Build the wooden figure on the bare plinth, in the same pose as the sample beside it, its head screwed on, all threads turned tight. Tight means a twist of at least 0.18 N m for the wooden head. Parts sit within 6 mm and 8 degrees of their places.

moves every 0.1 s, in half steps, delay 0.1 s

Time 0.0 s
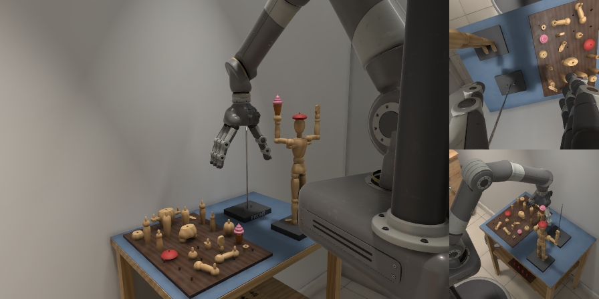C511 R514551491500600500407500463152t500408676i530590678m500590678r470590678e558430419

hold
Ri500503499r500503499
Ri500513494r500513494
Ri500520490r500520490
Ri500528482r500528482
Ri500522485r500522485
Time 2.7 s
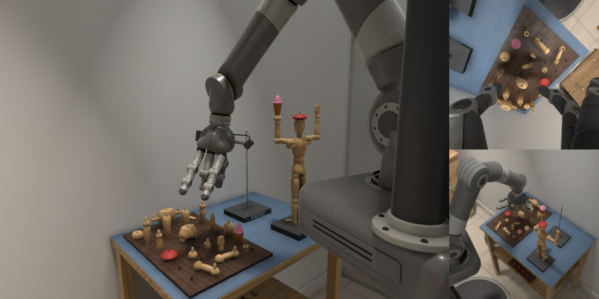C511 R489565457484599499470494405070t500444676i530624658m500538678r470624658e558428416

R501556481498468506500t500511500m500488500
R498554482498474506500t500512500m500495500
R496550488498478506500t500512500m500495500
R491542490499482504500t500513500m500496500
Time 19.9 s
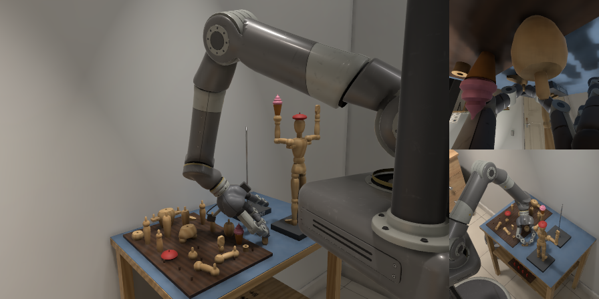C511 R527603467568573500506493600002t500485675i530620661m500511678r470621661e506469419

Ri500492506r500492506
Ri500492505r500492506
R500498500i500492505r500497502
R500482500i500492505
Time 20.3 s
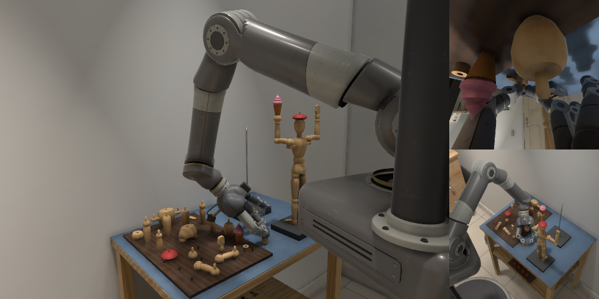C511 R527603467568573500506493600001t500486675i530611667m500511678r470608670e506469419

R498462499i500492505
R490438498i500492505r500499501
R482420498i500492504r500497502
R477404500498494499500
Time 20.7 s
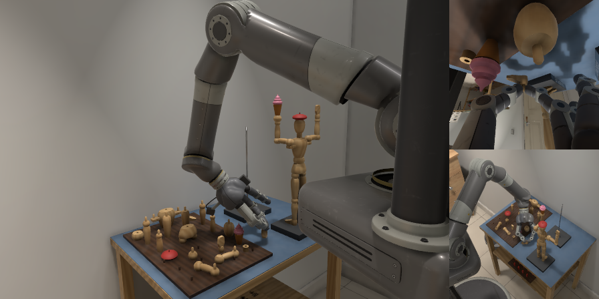C511 R526595467568573501506493600001t500486675i530602673m500511678r470608670e508464417

R476396502499488497500r500499500
R480392508501484498500i500497501
R483392513501480498500r500499500
R491394520499476497500r500496502
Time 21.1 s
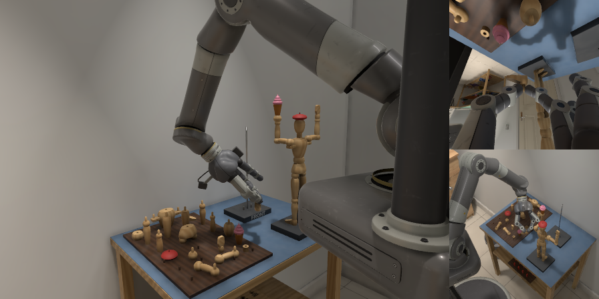C511 R521573468568573506498493600001t500486675i530596676m500511678r470605672e514450409

R497396526499472497500r500494503
R501396532501470498500
R505396538501468498500r500495502
R509402544501468498500r500495502
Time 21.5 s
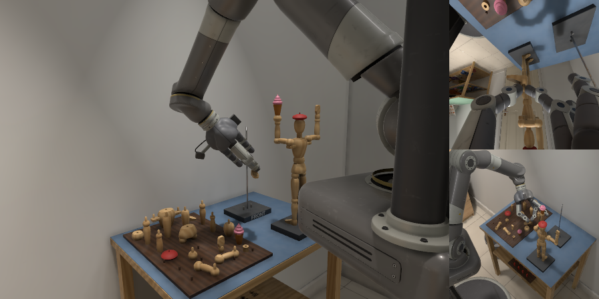C511 R520549474565573520478493597001t500486675i530594676m500511678r470601674e524437400

R512406549501468498500
R513408556501468498500r500497501
R516410561501468498500
R515418569501470498500
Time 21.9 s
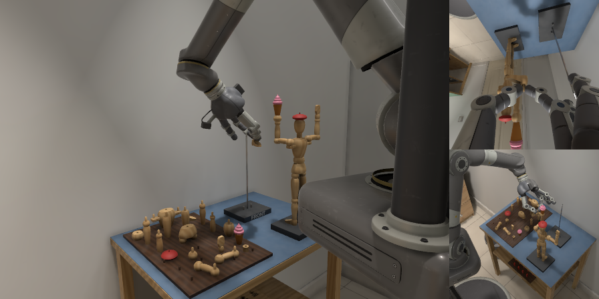C511 R522528485559573535455493589001t500486675i530594676m500511678r470596676e536428395

R512428577500472500500
R507446590500476500500
R503468597501480498500
R496500597503486499500
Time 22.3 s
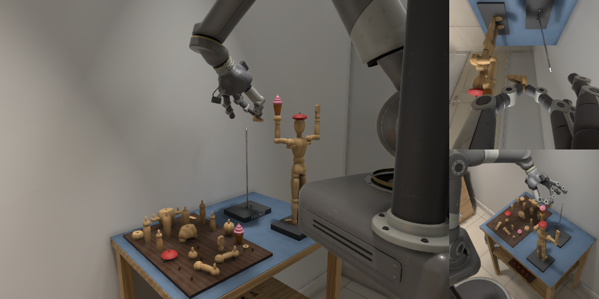C511 R525512502550573546437494577001t500486675i530594676m500511678r470595676e543425396

R490528590502492501500
R490554567
R492574540502498501500
R494592515
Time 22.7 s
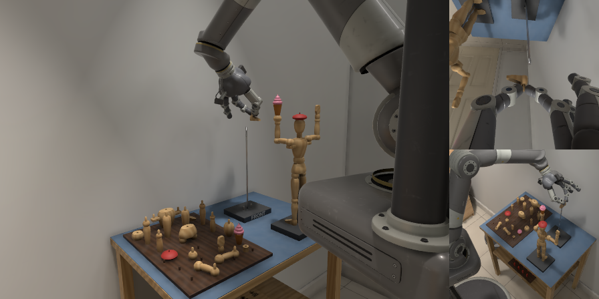C511 R523517521547573550432494573001t500486675i530594676m500511678r470595676e537432407

R497604501
R497612497
R497614497
R497612497
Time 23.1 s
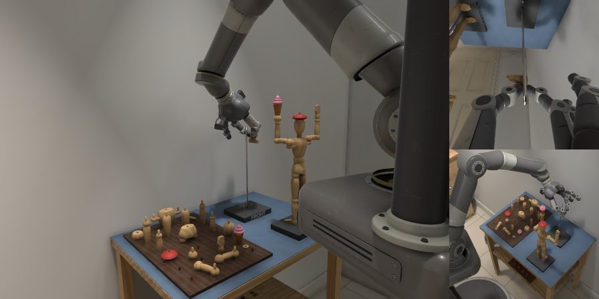C511 R523538523547572550432494573001t500486675i530594676m500511678r470595676e530439413

R497610497
R499610497
R499608497
R499602497
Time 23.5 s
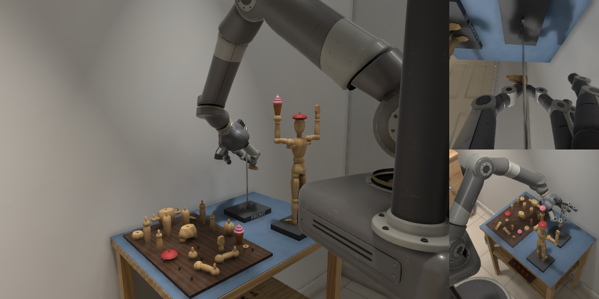C511 R522563523547572550432494573001t500486675i530594676m500511678r470595676e521450419

R497594497
R499580497
R499566497
R499550497
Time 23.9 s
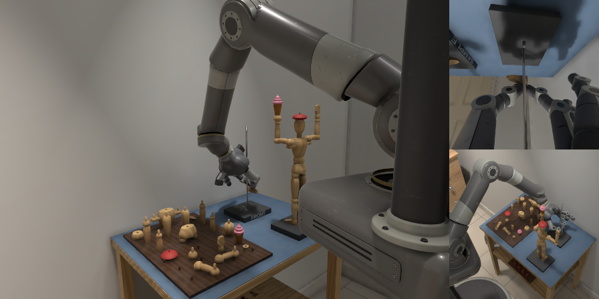C511 R522584522547572550432494573001t500486675i530594676m500511678r470595676e514462424

R498534499
R500520500
R503510499
hold
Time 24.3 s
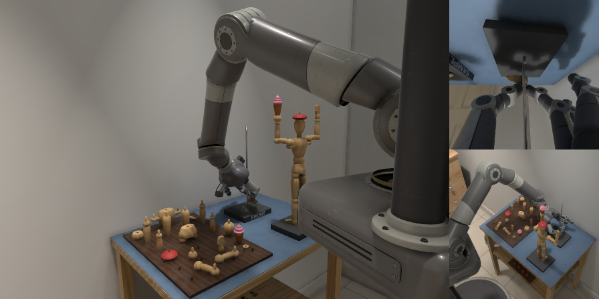C511 R521592522547572551432493573001t500486675i530594676m500511678r470595676e511468426

hold
hold
R500504500500498500500
R501506498503496499500
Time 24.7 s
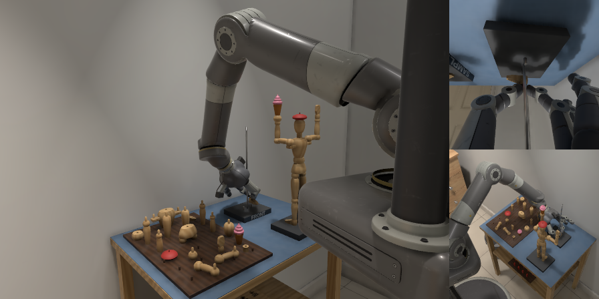C511 R522593522546573551431493572001t500486675i530594676m500511678r470595676e511468426

R501508498
R500508500
R502508501
R502508501
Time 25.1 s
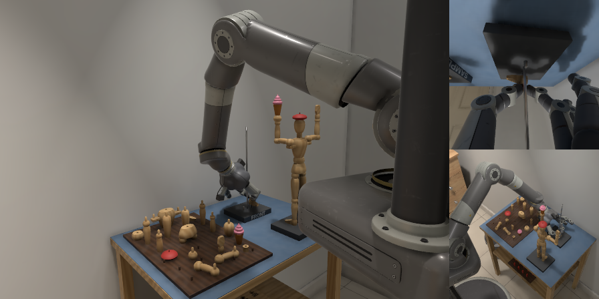C511 R522594522546572552430493571001t500486675i530594676m500511678r470595676e510469425

R501510498
R500512500
R500512500
R500510500
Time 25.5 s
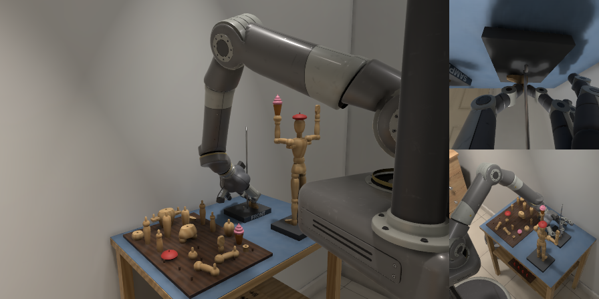C511 R522597522546572552430493571001t500486675i530594676m500511678r470595676e509471425

R500508500
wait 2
Rt500506498m500489496
Rt500502500m500496499
Rt500499500m500501500
Rt500498500m500502500
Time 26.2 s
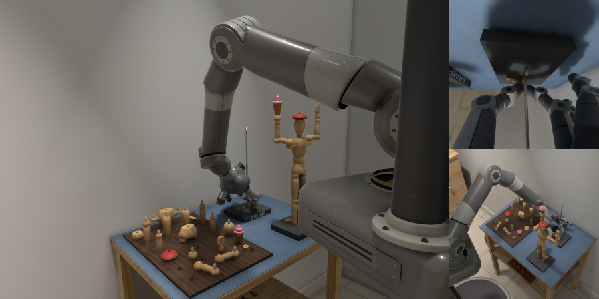C511 R522598522546572552430493571004t500485676i530594676m500512678r470595676e509472426

Rt500497500m500503500
R500502500t500496500m500504500
Rt500486500i500514493m500513500r500514493
Rt500483500i500517491r500517491
Ri500517490m500510500r500521488
Rt500495500i500516489r500517488
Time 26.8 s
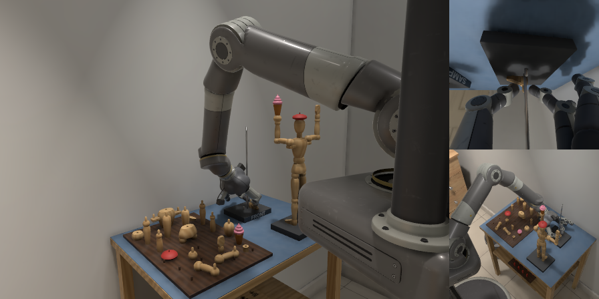C511 R522598522546572552430493571024t500475676i530604672m500522678r470605671e509472426

R499498497t500501500i500514490r500513490
R489492490500502500500i500511492r500508493
R473484480500504500500i500506495
R456470469500508500500
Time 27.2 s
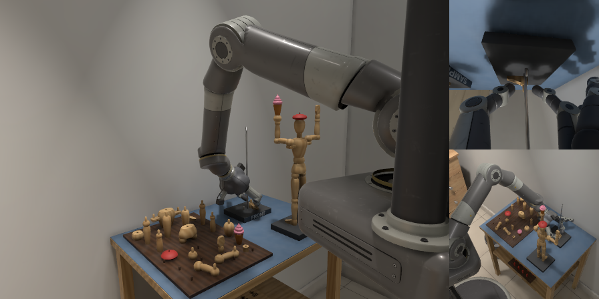C511 R521598521546572552431493572033t500470676i530622659m500527678r470622659e508472425

R444458460498512499500i500501499r500501499
R435448457498518499500i500503497
R427446454498522499500
R418452451496522499500i500503497
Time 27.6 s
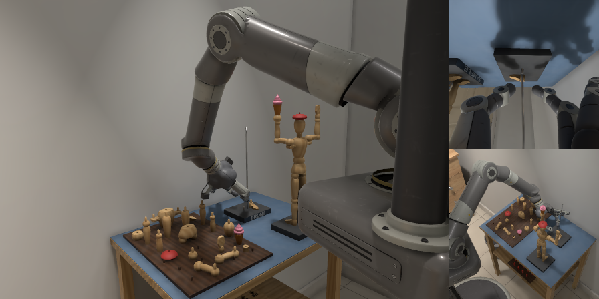C511 R509589513551572547437493577032t500471675i530622659m500527678r470624657e507468420

R414462449496522499500i500503497
R418474451498522499500
R425482455498518499500
R436494459498514499500
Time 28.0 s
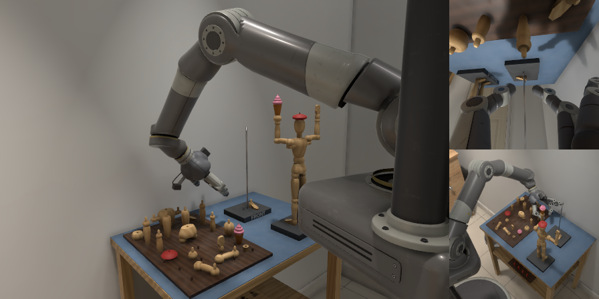C511 R491580502558573537451495587032t500471675i530622659m500527678r470624657e503470416

R449504466498510499500
R462512475500506500500
R473514486500504500500
R485508494
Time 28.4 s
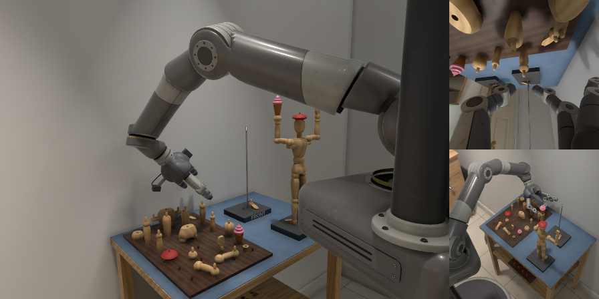C511 R480580494561573532458496591032t500471675i530622659m500527678r470624657e498478414

R494504498
R498500499
hold
hold
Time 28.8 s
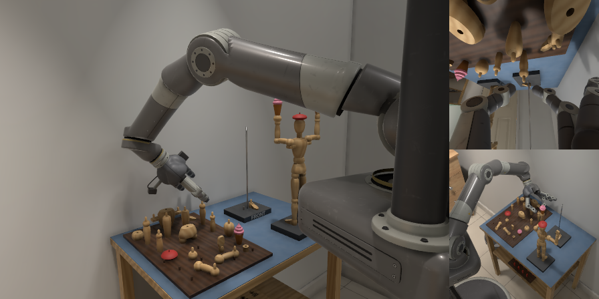C511 R477582493561573531459496591032t500471675i530622659m500527678r470624657e497480414

hold
R500508500500502500500
R500518500
R499528502
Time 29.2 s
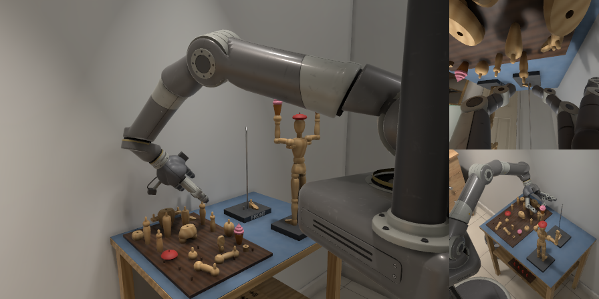C511 R477583493561573531459496591032t500471675i530622659m500527678r470624657e497481414

R502532501
R502534501
R500536500
R500532500
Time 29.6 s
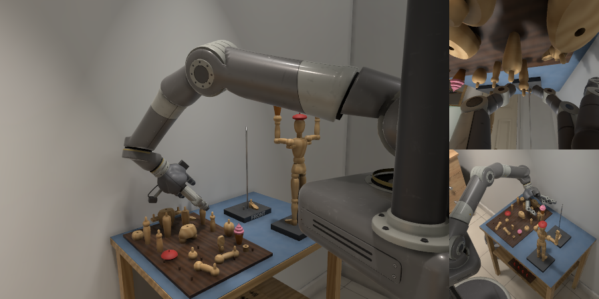C511 R477590493561573530459496591032t500471675i530622659m500527678r470624657e496486415

R500528500
R500520500
R500514500
hold
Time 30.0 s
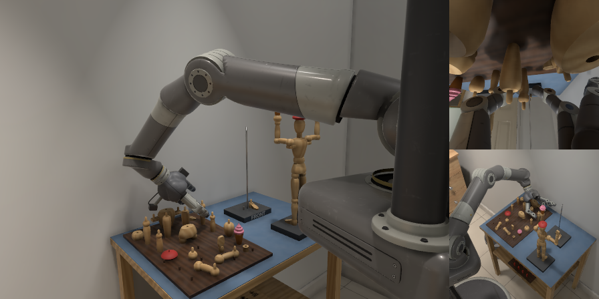C511 R477596493561573531459496591032t500471675i530622659m500527678r470624657e495490416

R500502500
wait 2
R502500501t500504500i500502498m500495500
hold
Rt500504500m500495500
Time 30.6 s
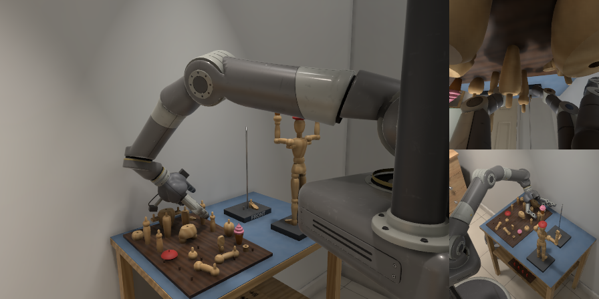C511 R477596493561573531459496591029t500472675i530622660m500525678r470624657e495491416

Rt500504500i500503497m500495500
Rt500504500m500495500
R500500500t500504500m500495500
Rt500504501m500495500
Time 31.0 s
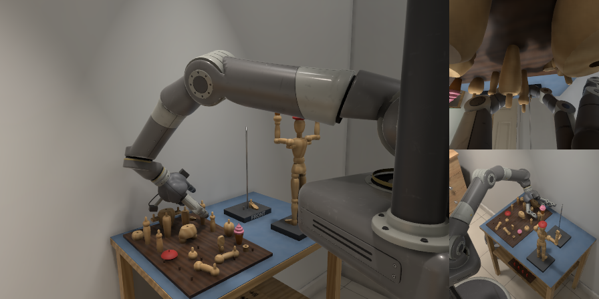C511 R477596493561573531459496591019t500477675i530621660m500519678r470624657e495490416

Rt500501499m500496498
R500500500t500505498i500501499m500489496r500495504
Rt500509496i500497503m500483493r500493506
Rt500511496i500493505m500483493r500492506
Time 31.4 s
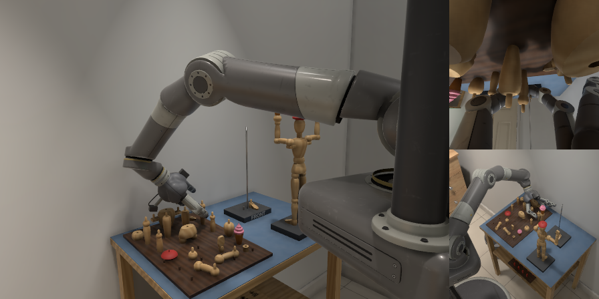C511 R477596493561573531459496591017t500477676i530620661m500517678r470622659e495491416

Rt500512496i500492506m500483493r500492506
Ri500492506r500492506
Ri500492505r500492505
Rt500511496i500493505r500492505
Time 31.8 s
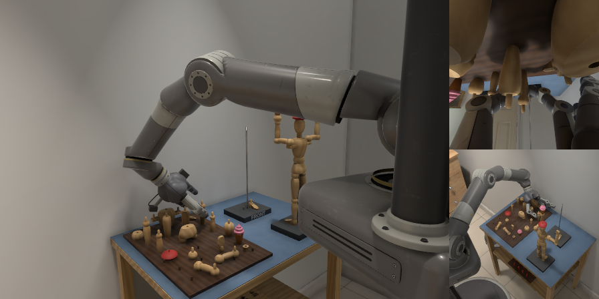C511 R477596493561573531459496591015t500478675i530612668m500517678r470613666e495491416

R500490500i500496502r500492505
R502472501i500496502r500492505
R506450500i500500499r500492505
R513428500r500491504
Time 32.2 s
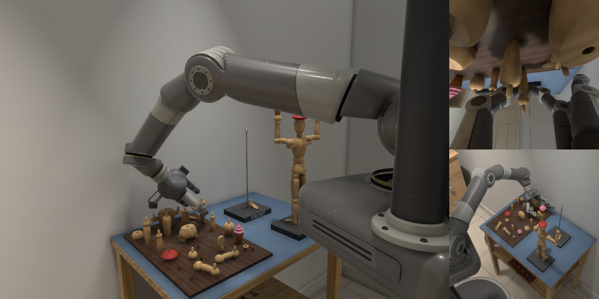C511 R477592493561573531459496591015t500478675i530601674m500517678r470603672e495489416

R519410501
R525398501500498500500r500495502
R529394502
R533394504499496497500
